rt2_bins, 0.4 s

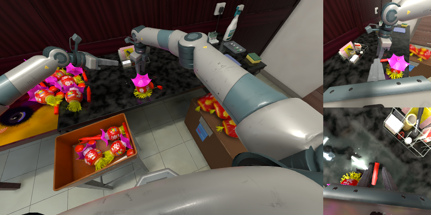R 831 -40 60, 13 11 -99, 65 -76 0, 38. L 761 91 198, 45 -72 -53, -81 -58 11, 0. Camera 127 -16 614, 55 -14 -82, -24 -97 0

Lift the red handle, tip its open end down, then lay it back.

0 125 127 105 127 130 124 179 128 128 128 128 128 128 255
